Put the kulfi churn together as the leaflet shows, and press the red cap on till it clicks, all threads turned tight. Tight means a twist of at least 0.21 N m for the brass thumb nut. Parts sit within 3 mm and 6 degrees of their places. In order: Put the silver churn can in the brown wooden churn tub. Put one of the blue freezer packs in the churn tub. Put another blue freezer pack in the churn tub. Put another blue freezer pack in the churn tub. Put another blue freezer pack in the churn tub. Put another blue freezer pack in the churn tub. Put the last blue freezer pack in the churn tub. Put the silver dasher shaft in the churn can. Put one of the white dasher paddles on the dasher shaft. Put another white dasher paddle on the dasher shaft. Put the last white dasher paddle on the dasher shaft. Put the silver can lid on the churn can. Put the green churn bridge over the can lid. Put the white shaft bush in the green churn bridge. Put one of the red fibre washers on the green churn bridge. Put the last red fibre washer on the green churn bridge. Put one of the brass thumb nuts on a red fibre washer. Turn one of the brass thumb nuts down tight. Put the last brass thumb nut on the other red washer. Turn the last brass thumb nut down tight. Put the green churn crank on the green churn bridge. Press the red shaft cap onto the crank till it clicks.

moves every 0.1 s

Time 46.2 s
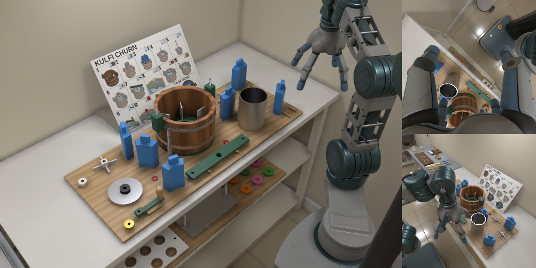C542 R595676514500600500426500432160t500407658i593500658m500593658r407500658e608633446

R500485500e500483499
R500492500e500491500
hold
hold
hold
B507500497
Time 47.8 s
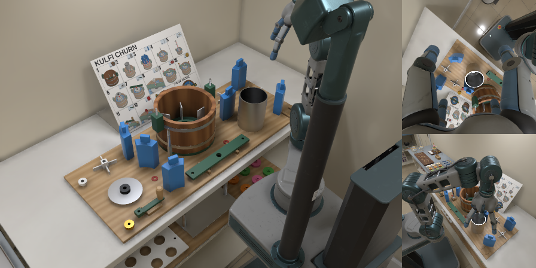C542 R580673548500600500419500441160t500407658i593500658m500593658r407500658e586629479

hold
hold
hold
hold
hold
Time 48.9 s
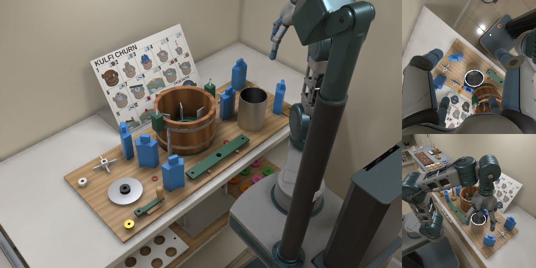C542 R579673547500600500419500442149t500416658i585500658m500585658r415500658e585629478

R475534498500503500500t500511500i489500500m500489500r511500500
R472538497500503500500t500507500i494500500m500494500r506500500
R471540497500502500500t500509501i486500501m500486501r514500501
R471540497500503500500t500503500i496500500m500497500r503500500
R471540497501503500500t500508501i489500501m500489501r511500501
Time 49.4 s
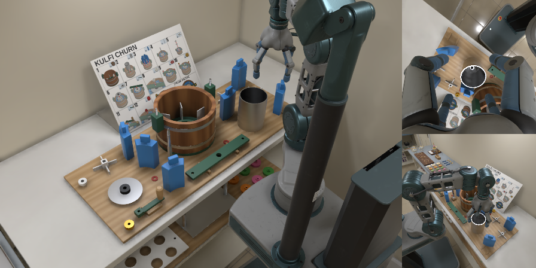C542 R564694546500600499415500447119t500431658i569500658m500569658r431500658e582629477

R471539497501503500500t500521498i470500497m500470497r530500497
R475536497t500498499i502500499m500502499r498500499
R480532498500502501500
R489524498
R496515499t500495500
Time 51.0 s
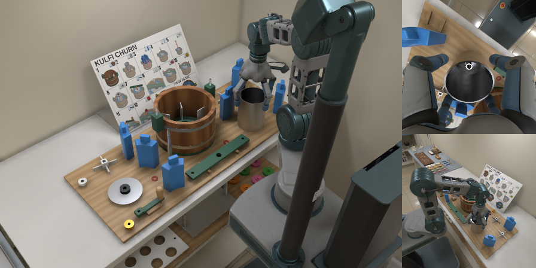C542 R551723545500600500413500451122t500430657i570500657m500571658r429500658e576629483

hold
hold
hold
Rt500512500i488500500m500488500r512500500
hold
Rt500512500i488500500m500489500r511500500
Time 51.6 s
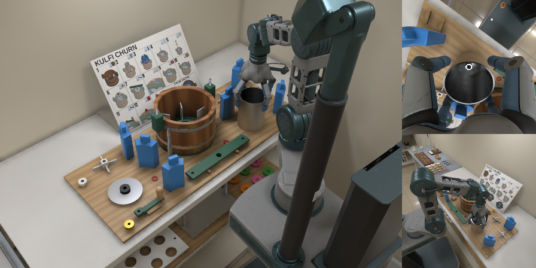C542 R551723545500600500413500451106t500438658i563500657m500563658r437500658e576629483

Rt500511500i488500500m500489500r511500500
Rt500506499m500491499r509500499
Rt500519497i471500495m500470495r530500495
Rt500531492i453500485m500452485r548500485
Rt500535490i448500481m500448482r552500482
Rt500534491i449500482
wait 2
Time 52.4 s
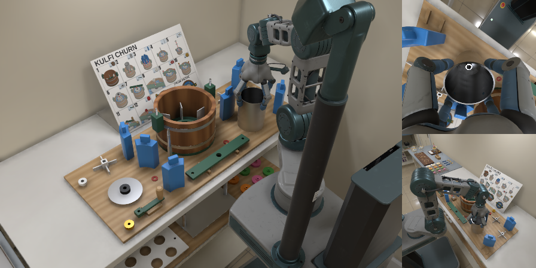C542 R551723545500600500413500451096t500443657i557500657m500558657r442500657e576629484

R500493500
R500486500
R500473500
R500461500
R499452500
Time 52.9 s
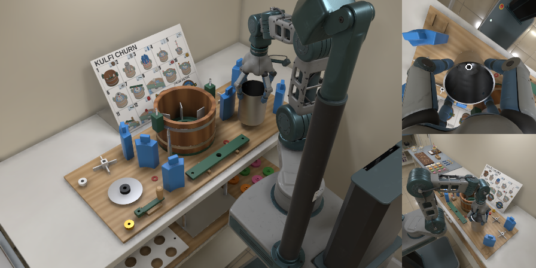C542 R551716545500600500413500451096t500443657i557500657m500558658r442500657e577629480

R496450497
R488452491
R479456485
R471463479
R466469476
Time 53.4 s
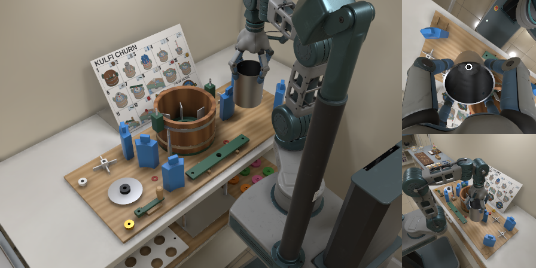C542 R545691540500600500413500451096t500443657i557500657m500558658r442500657e576629475

R463472475
R461474476
R458478479
R454482483
R450489490
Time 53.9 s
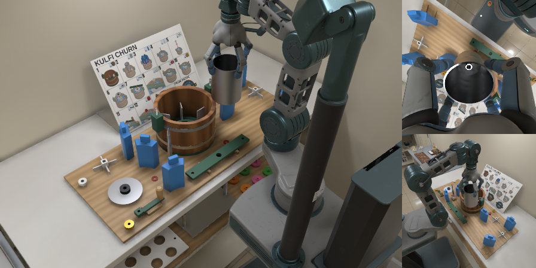C542 R522677528500600500413500451096t500443657i557500657m500558658r442500657e568629475

R448495496
R448500501
R449503503
R453505504
R460507504
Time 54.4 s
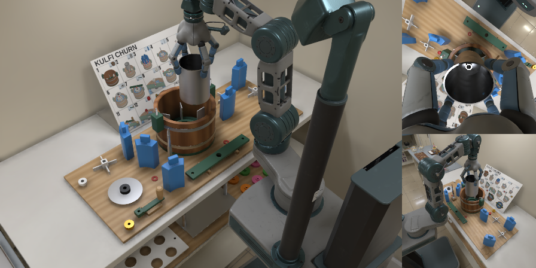C542 R495677528501600499413500451096t500443657i557500657m500558658r442500657e548630483

R477509503
R493511501
R501506500
R502501500
hold
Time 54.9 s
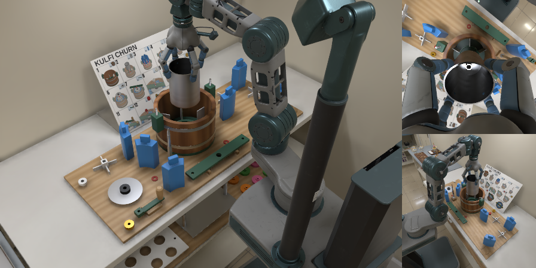C542 R489681529500600500413500451096t500443657i557500657m500558658r442500657e544630485

hold
hold
R500505500
R499513499
R499526499
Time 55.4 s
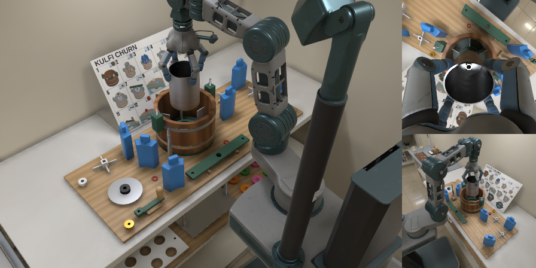C542 R489686528500600500413500451096t500443657i557500657m500558658r442500657e545630485

R500536499
R500543500
R500545500
R501544500
R501539500
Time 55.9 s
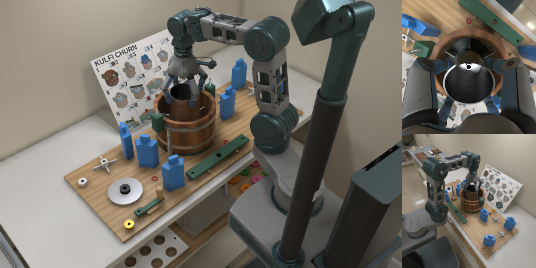C542 R488707528500600500413500451096t500443657i557500657m500558658r442500657e545631486

R500530500
R500523499
R501517499
R501513500
R500507500
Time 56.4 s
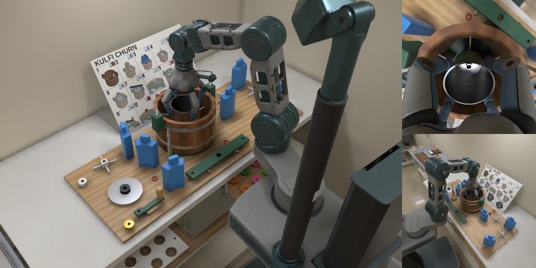C542 R489720528500600500413500451096t500443657i557500657m500558657r442500657e543631488

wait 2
R500500500t500517498i473500495m500472495r528500495
Rt500499500i501500500m500499500r501500500
Rt500498500i502500500m500502500r498500500
Rt500496500i504500500m500504500r496500500
Rt500490500i510500500m500510500r490500500
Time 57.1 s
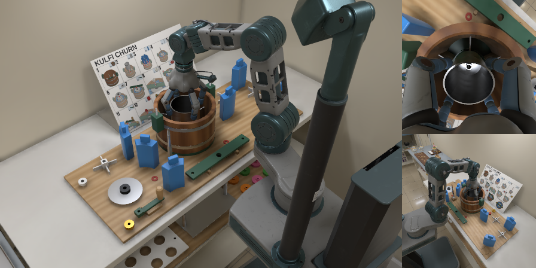C542 R489720528500600500413500451102t500440657i560500657m500561658r439500657e543631488

Rt500487500i513500500m500513500r487500500
Rt500491500i510500500m500508500r492500500
Rt500497500i504500500
hold
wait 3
R500494500
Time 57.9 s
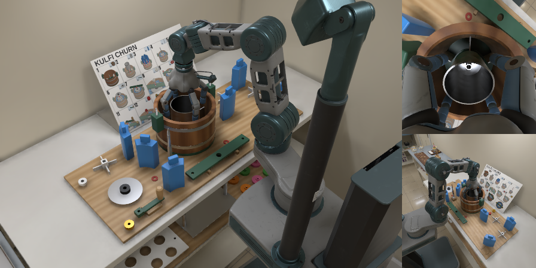C542 R489720528500600500413500451122t500429657i571500658m500571658r429500658e543631488

R500485500
R500471500500499500500
R500459501500498500500
R504453505500497500500
R509455512500496500500
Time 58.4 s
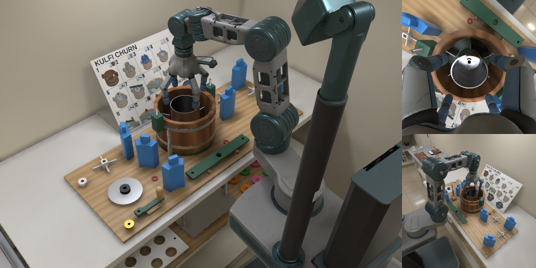C542 R489707529500600500414500449122t500429657i571500658m500571658r429500658e546630485

R518472526500495500500
R527491539500496499500
R532504545499496499500
R532508545500496500500
R532509545500497500500
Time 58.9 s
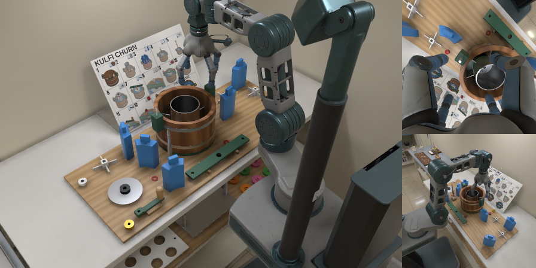C542 R503698548500600499419500441122t500429657i571500658m500571658r429500658e550632493

R532509545501497500500
R531510545501497500500
R531510544501497500500
R531510544501496500500
R531509545501496500500
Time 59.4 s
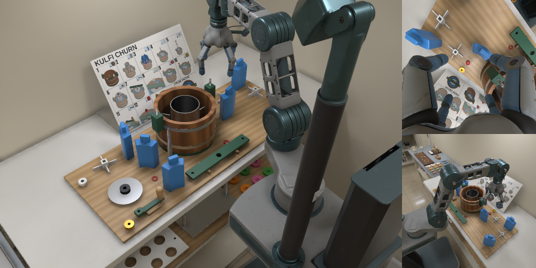C542 R520704572500600500423500436122t500429657i571500658m500571658r429500658e553637508

R531509545500497500500
R531510544500497500500
R531510544501497500500
R531509544501497500500
R528509541501497500500
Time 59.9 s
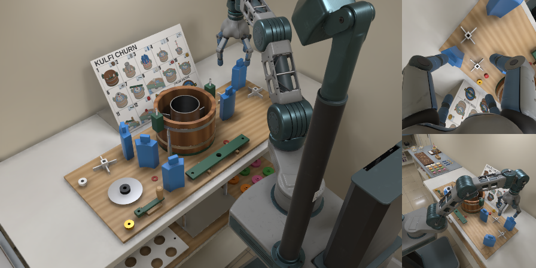C542 R537708595500600499427499432122t500429657i571500658m500571658r429500658e557650527

R524510536501497500500
R514512522501498500500
R505514509501499500500
R500508502
R499502500
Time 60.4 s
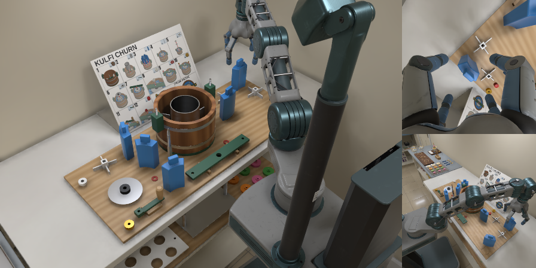C542 R544714605500600500429500429122t500429657i571500658m500571658r429500658e558661536

hold
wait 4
R499500500
hold
hold
hold
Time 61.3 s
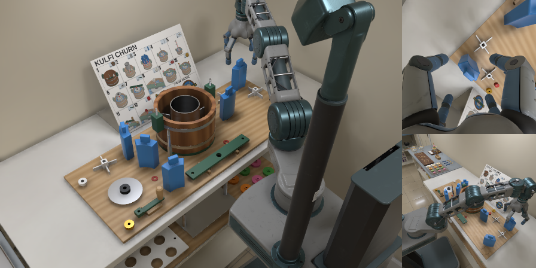C542 R543714605500600500429500429122t500429657i571500658m500571658r429500658e558661535

Rt500499501i502500500r498500500
Rt500494502i513500499m500506501r487500499
Rt500486501i529500495m500514501r471500495
Rt500484501i541500488m500520500r459500488
Rt500484499i538500484m500517499r462500484
Ri525500486r475500486
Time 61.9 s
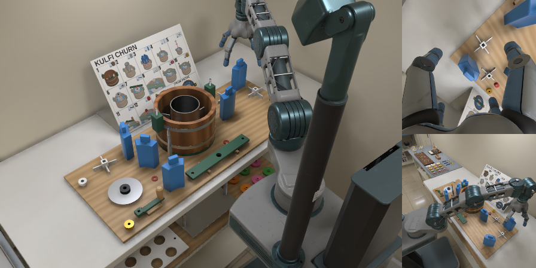C542 R543714605500600500429500429158t500411659i608500649m500589658r391500649e558661535

hold
Rr495500496
Ri502500499r497500498
Rt500506500i504500497m500500499r496500497
Rt500523505m500483505
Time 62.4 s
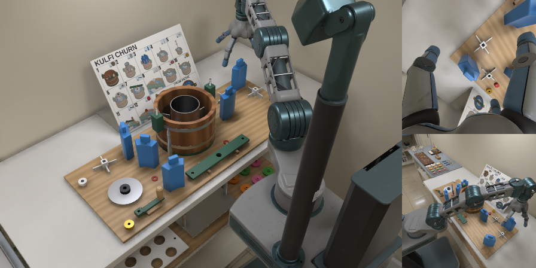C542 R543714605500600500429500429160t500410658i622500640m500593657r377500639e558661535

Rt500536507m500480506
Rt500536504m500480505
Rt500532500m500480504
Rt500522496m500480502
Rt500517495m500480502
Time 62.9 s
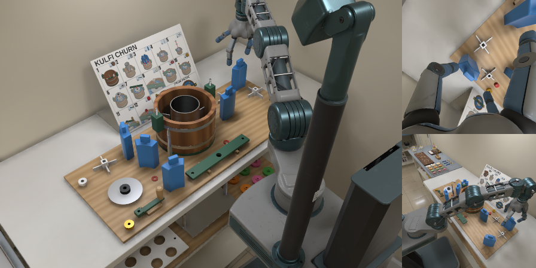C542 R543714605500600500429500429084t500459661i623500638m500562664r376500638e558661535

Rt500511495m500482500
Rm500486499
Rm500490499
Rm500492498
Rm500493498
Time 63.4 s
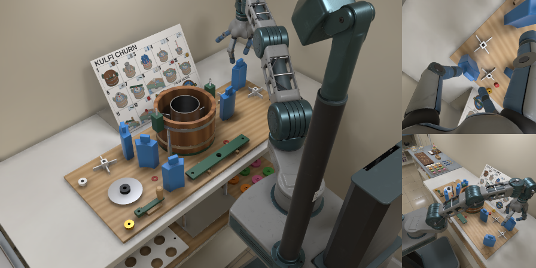C542 R543714605500600500429500429059t500467657i623500638m500545664r376500638e558661535

Rm500494498
Rm500494497
Rm500495497
Rm500495497
R500505500500501500500m500495497
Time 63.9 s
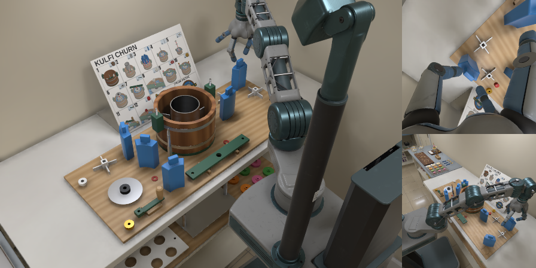C542 R543715605500600500429500429049t500467657i623500638m500536659r376500638e558661535

R501511500500503500500
R501514500500503500500
R500515500
R500510500
hold
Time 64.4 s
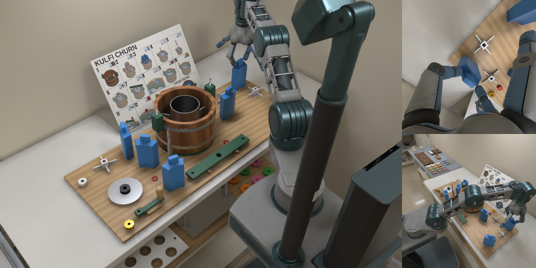C542 R544721605500600500427500431046t500467657i623500638m500533658r376500638e559660535

hold
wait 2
Rt500510500m500489500
Rt500512500m500488500
Rt500512500m500488500
Rt500504499i500500501m500493498r500500501
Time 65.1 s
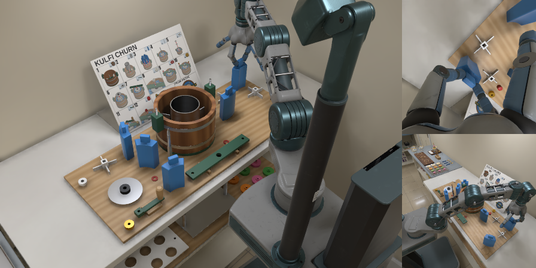C542 R544721605500600500427500431028t500477658i623500638m500524658r376500638e559660535

Rt500509495i497500503m500485492r504500504
Rt500515491i494500505m500475485r507500506
Rt500517491i493500506m500474485
Rt500517491i493500505m500473485r507500505
R500499500i493500505m500474486r507500505
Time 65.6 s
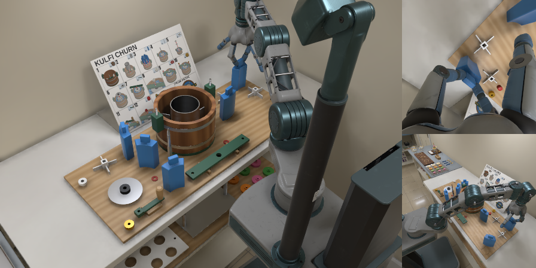C542 R544721605500600500427500431026t500478657i617500644m500523657r383500644e559660535

Ri493500505r507500505
Ri493500505r507500505
Ri493500505r507500505
Ri493500504r507500504
Ri493500504r507500504
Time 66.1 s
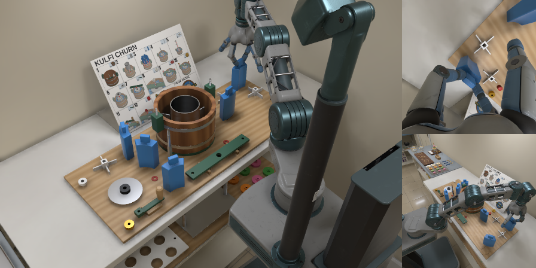C542 R544721605500600500427500431025t500478656i608500650m500523657r392500651e559660535

R500498500t500516492i492500504
Ri492500504r506500503
hold
hold
R500493499r503500501
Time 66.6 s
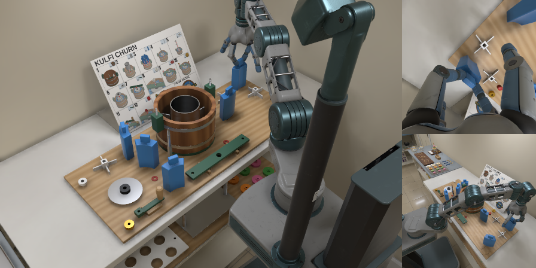C542 R544721605500600500427500431026t500478656i598500655m500523657r401500655e559660535

R500484499500501500500
R498471496500506500500
R495462490500512500500
R489458479500520500500
R485458469500526500500
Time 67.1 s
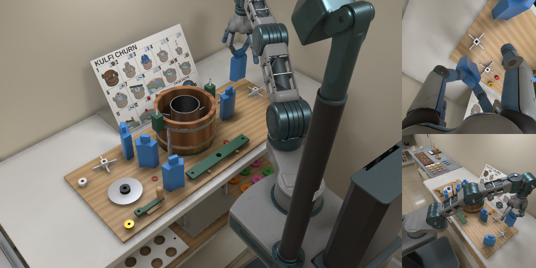C542 R541706601500600500416500445026t500478656i597500656m500523657r403500656e557656532

R483459464499528500500
R483460464499528500500
R483461465499528500500
R483460464499529500500
R482461463499529500500
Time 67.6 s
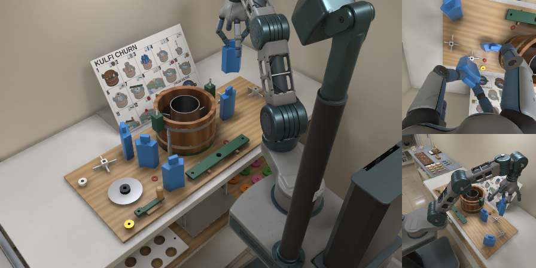C542 R532684582500600501400500495026t500478656i597500656m500523657r403500656e552642516

R481464461499529500500
R479469459499530500500
R478472457499530500500
R477477454499529500500
R477482453499529500500
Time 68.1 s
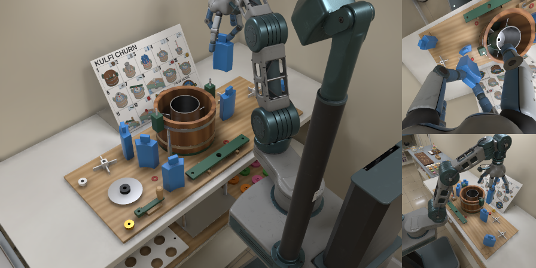C542 R522670563500600501410499543026t500478656i597500656m500523657r403500656e547634500

R476486451499529500500
R476489451499529500500
R476495453499531500500
R478504457499532500500
R486521471499530500500
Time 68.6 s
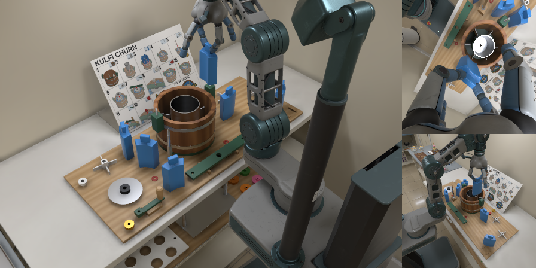C542 R509665538500600500446499584026t500478656i597500656m500523657r403500656e543630480

R494534487500526500500m500473485e505498480
R499531498500518500500
R501520500500510500500
R500509499
hold
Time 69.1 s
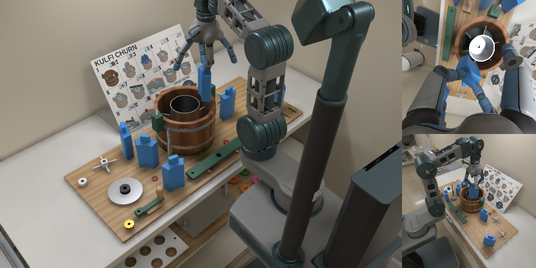C542 R506679532500600500478500598025t500478656i597500656m500523657r403500656e545629473

hold
hold
hold
R499505500
R499513500
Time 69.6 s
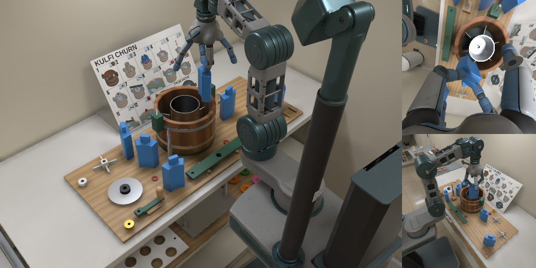C542 R506679532500600500478500597025t500478656i597500656m500523657r403500656e545629473

R500526500
R501537500
R502543500
R502544500
R501543500
